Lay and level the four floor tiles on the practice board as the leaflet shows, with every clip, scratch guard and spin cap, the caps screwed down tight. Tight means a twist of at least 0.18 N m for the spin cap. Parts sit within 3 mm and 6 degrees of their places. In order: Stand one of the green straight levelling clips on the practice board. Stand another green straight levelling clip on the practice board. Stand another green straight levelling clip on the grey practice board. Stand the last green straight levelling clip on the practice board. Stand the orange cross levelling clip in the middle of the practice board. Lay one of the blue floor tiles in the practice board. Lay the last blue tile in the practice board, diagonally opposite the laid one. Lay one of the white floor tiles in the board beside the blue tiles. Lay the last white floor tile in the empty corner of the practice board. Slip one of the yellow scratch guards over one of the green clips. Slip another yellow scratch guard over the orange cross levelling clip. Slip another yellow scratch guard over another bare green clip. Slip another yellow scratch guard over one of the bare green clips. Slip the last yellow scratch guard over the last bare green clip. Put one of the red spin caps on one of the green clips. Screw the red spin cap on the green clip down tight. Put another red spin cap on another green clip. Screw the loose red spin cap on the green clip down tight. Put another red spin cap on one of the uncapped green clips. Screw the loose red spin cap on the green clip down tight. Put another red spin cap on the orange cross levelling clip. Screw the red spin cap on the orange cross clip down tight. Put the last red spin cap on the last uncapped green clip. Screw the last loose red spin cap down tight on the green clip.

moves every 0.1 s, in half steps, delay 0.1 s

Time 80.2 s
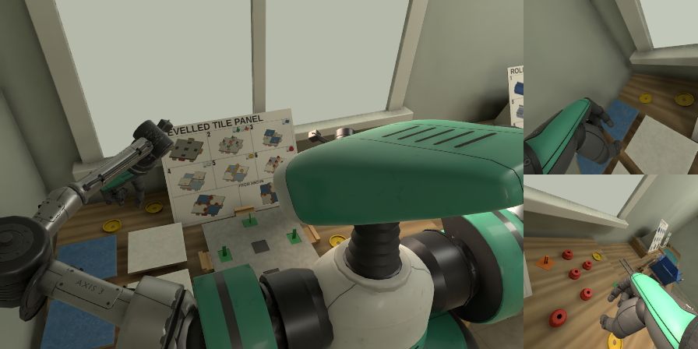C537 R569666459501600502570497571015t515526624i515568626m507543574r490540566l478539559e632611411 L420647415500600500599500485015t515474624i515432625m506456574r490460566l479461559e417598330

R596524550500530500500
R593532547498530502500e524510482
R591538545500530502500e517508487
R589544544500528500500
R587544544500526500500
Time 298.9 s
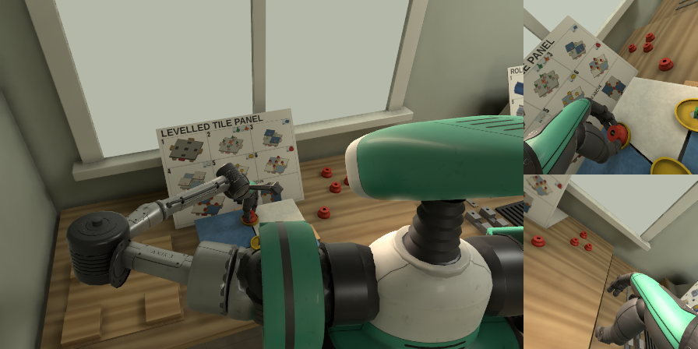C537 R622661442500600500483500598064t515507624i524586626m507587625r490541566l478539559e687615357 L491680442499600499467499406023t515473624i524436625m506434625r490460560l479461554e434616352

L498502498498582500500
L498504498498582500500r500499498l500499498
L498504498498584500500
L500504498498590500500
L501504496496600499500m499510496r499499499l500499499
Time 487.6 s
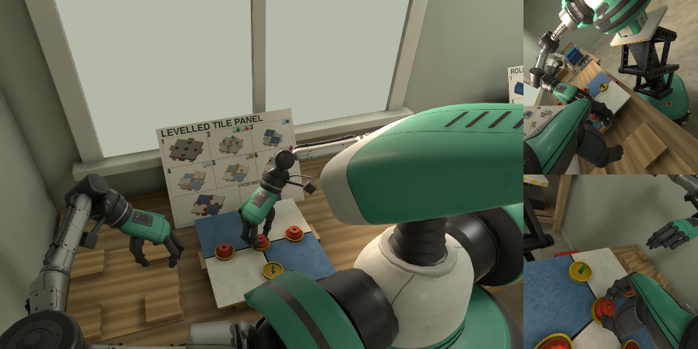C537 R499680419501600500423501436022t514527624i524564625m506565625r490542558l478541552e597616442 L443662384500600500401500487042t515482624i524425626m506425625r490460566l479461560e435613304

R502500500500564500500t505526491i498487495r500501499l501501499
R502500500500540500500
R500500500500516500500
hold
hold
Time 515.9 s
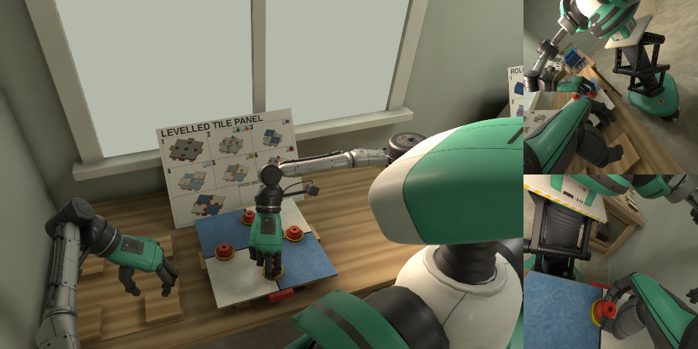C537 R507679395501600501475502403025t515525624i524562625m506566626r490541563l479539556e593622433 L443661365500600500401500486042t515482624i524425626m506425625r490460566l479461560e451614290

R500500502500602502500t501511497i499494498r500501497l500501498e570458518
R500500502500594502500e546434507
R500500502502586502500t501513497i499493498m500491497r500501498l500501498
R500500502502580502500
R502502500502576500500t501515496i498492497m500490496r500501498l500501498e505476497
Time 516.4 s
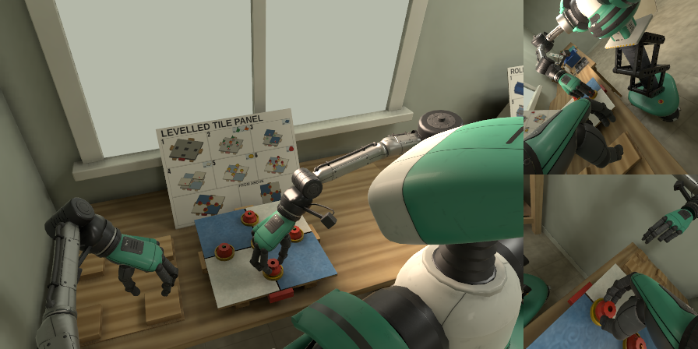C537 R506679395501600500410501457024t515525624i524563625m506567626r490542559l478541553e604607435 L443661365500600500401500486042t515482624i524425626m506425625r490460566l479461560e451614290

R502502500500580500500e503526505
R502500502500586500500
R501500504502594500500t502516497i499492498r500501498l501500499
R502500502502604500500
R502500500502612500500e418508480
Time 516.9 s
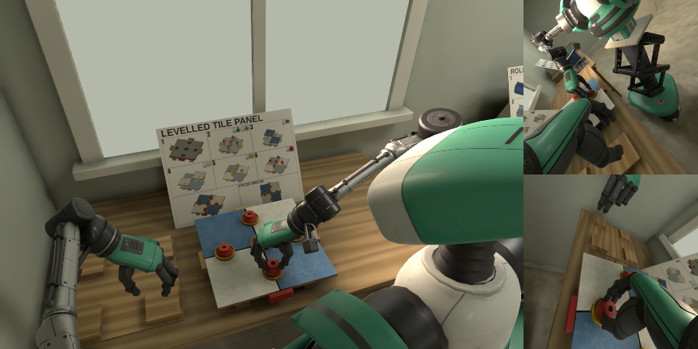C537 R506679395500600499405501532024t515526624i524563625m507567626r490543557l478542552e598612434 L443661365500600500401500486042t515482624i524425626m506425625r490460566l479461560e451614290

R502500500502612498500
R502500500500612498500e402514462
R502500500500612498500
R502502498500612498500e410506449
R505502497501612496500e414472440
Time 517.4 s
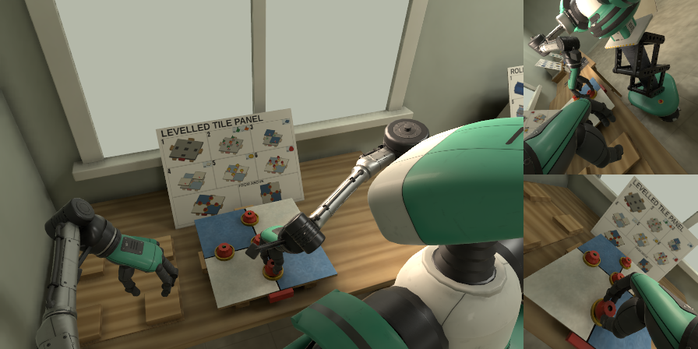C537 R506679396499600499477501597023t515526624i524562625m507566625r490543556l479542551e575615425 L443661365500600500401500486042t515482624i524425626m506425625r490460566l479461560e451614290

R505500497500612498500e429478445
R503500496500612498500
R503500496498588500500
R503500496498544500500
hold
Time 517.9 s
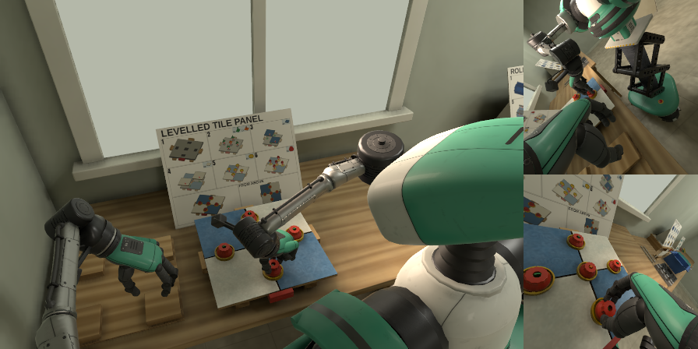C537 R507679396499600500561501579023t515526624i524562625m507566625r490543556l479542551e563616416 L443661365500600500401500486042t515482624i524425626m506425625r490460566l479461560e451614290

Rt502515495m499491497
hold
R500500498t501508498i499496499m500496499
R502500498498494500500t499500500i500499500m501500500
R502500498498482500500t499499500i500501500m500501500
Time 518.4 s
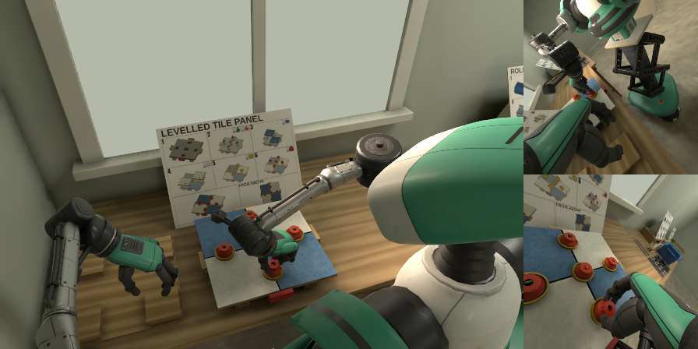C537 R507679396500600500562500578023t516526624i524562625m507566625r490543556l479542551e563616416 L443661365500600500401500486042t515482624i524425626m506425625r490460566l479461560e451614290

R500500500500470500500t499498500i500501500m500502500
R500500500500448500500t499498500i500502500m500503500e521498518
R500500500500420500500t499497500i500503500m500504500
R500500502500400500500t499496500i500509499m500505500r500498503l500499501
R498498502500392500500t500498500i499509499m500503500r500497504l500498505
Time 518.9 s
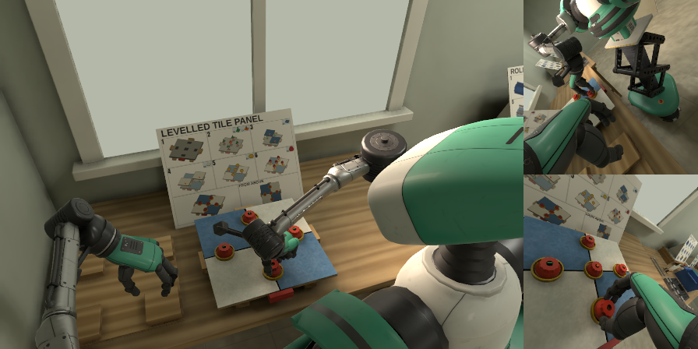C537 R507679396500600499519501598031t515523624i525566626m507570625r490543556l479542551e570613421 L443661365500600500401500486042t515482624i524425626m506425625r490460566l479461560e451614290

R498498500500392500500i499506500r500498506l500499504
R500498500500392500500i499501500l500499503e581474543
R500500500498392500500l500500502
R500498500498390500500r500500502e593484535
R500498500498390500500r500500502l500500502
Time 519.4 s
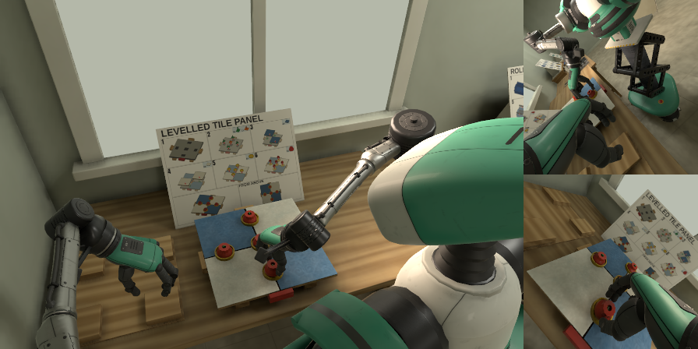C537 R507679395502600500428501570037t515521624i523573625m507572625r490540562l478540556e591607431 L443661365500600500401500486042t515482624i524425626m506425625r490460566l479461560e451615290

R502498498498392502500r500500502e582492520
R502500500498400502500r500500502l500500502
R500498502498414502500r500500502l501500501
R498498502498424502500l501500501e518494502
R498498502498428502500
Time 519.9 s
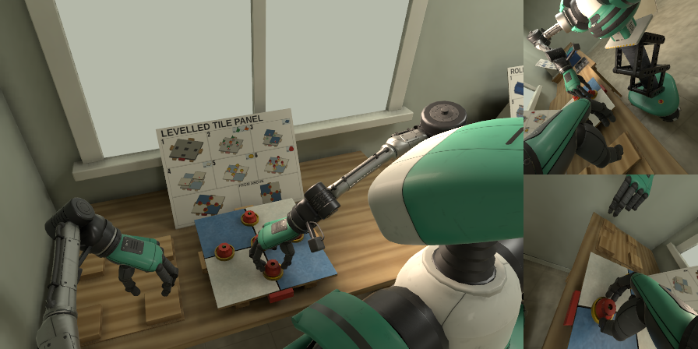C537 R507679395501600501401501488037t515521624i523573625m507572625r490540566l478540559e604605434 L443661365500600500401500486042t515482624i524425626m506425625r490460566l479461560e451614290

R498498502498428502500l500499501e503544507
R500500500498428500500e498584510
R502500500498420498500
R502500500498408498500
R500498498498398500500
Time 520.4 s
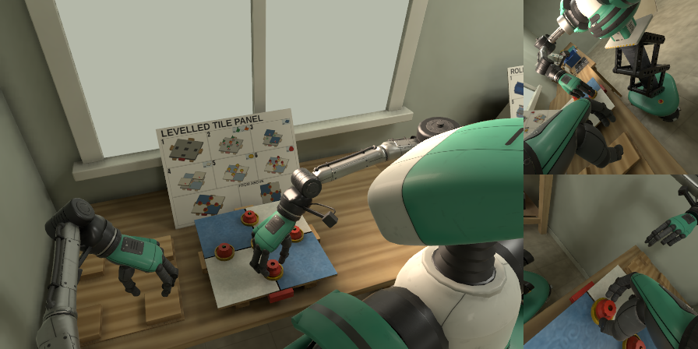C537 R507679395501600501431501427037t515521624i523573625m507572625r490540566l478539560e600620435 L443661365500600500401500486042t515482624i524425626m506425625r490460566l479461560e451615290

R500500498500392500500
R500500498500390500500
R500500498500390498500e404502458
R502500500500390498500e405484453
R502498502502390498500
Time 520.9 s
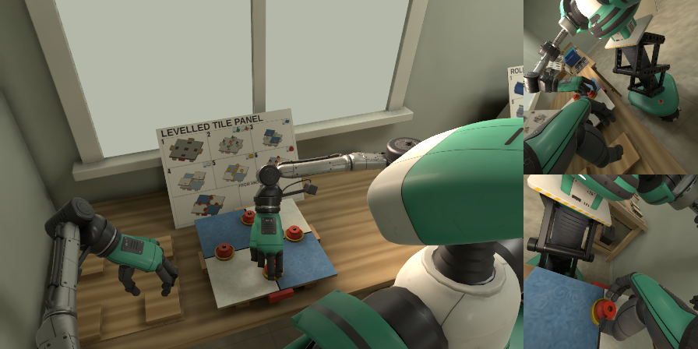C537 R507679395499600500521500402037t515521624i523573625m507572625r490540566l478539560e578625426 L443661365500600500401500486042t515482624i524425626m506425625r490460566l479461560e451614290

R500498500502390498500e419482445
R500498500502390498500
R500498502502410498500
R500500502502452498500
hold
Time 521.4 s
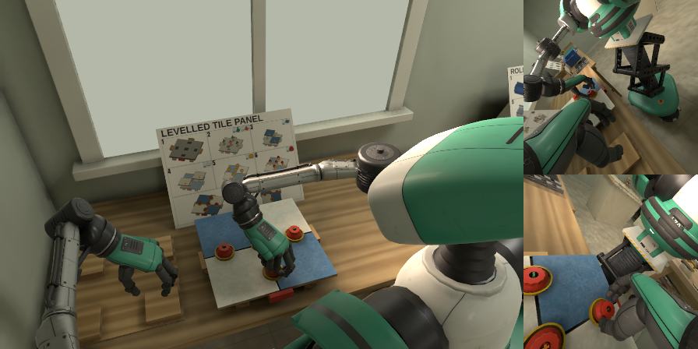C537 R507679395499600499589500455037t515521624i523573625m507572625r490540566l478539560e564622416 L443661365500600500401500486042t515482624i524425626m506425625r490460566l479461560e451614290

hold
hold
R502498500502502500500t500505500i500496500m499495500
R502500500502504500500
R500500500502506500500m500495500e502492502
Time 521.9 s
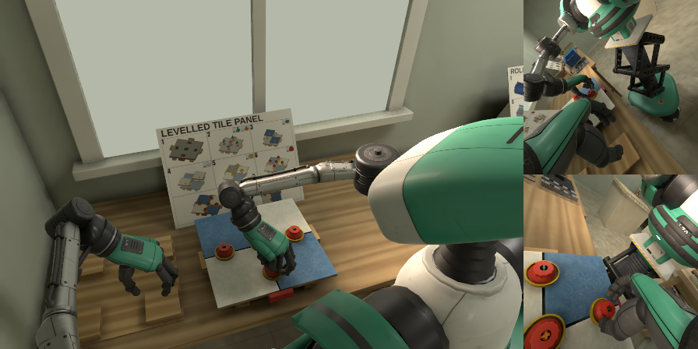C537 R507679395499600500590501456032t515523624i523571625m506570625r490540566l478539560e564622416 L443661365500600500401500486042t515482624i524425626m506425625r490460566l479461560e451614290

R500500500500506500500t500499500i500497500m500495500
R500500500500508500500i500497500m500498500
R502500500500516500500i500497501m500501500
R500500500500550500500i500497501m500501500
R500502498500588500500i500496500m500501500e547512538
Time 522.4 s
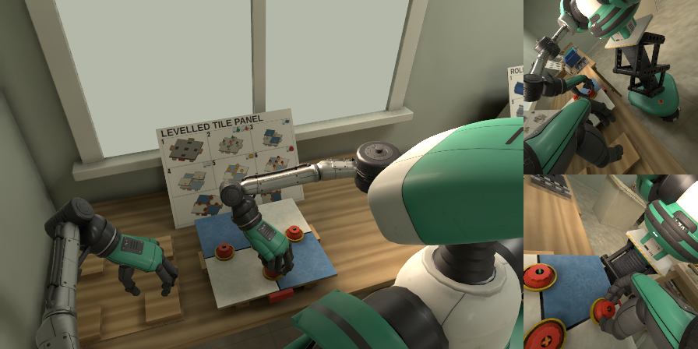C537 R507679395499600501584501446029t515523624i523566626m506567625r490540566l478539560e566622418 L443661365500600500401500486042t515482624i524425626m506425625r490460566l479461560e451614290

R500500500500608500500i500494500
R502500500500612502500t500503499i500497499m500498499e583508555
R500500500500612502500t501509499i500496499m500496499r500500498l501501499
R498500500500612502500r500500497l501501498e595496545
R498500502500612502500t501508499m500495499l501500497
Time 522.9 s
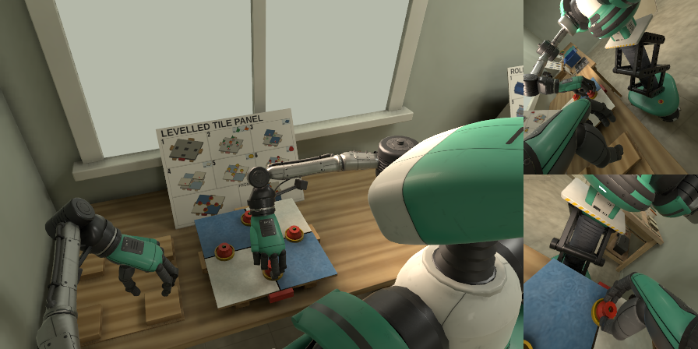C537 R507679395501600502503502400026t515524624i524562625m506568625r490540565l479539559e586624431 L443661365500600500401500486042t515482624i524425626m506425625r490460566l479461560e451615290

R498500502500612502500t501508498i499496498m500494498r500500497l500500497e592476531
R500502502499606504500t501509498i499495498m499493497r500500497
R499500504499598504500t501510497i499494498m499492497l500500498e559444512
R499500504500590502500t501511497r500501498l500501498
R499500504500582502500t501513497i499493498m500491497r500501498l500501498
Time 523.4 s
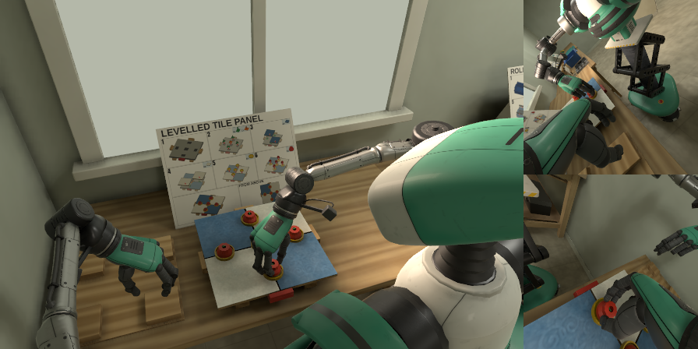C537 R507679395501600500421501438025t515525624i524563625m506568626r490540561l479540555e603613435 L443661365500600500401500486042t515482624i524425626m506425625r490460566l479461560e451615290

R500500502500576500500t501514497m500492497r500501498l500501498e507456495
R502502502502578500500t501515497m500491497r500501498l500501498e504502501
R502502502502584500500t501516496i498492498m499490497r500501498l500501498
R501500504502592500500
R499500504502600500500i498491497m499489496r499501498
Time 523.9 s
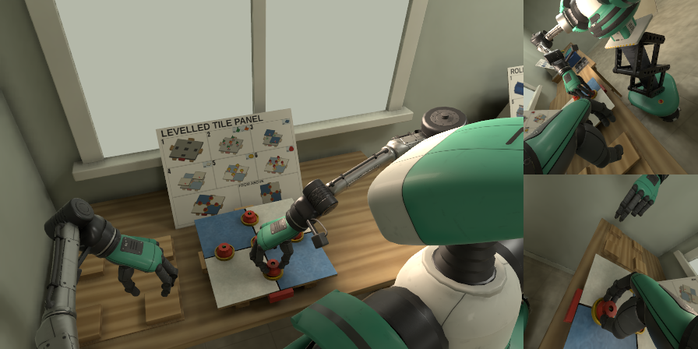C537 R507679395501600499400501507024t515527624i524564626m506569626r490542558l478541552e602611435 L443661365500600500401500486042t515482624i524425626m506425625r490460566l479461560e451614290

R500502502502608500500
R502500502502612500500
R502500502500612500500e407514467
R504500501500612498500
R504500501500610498500e411516454
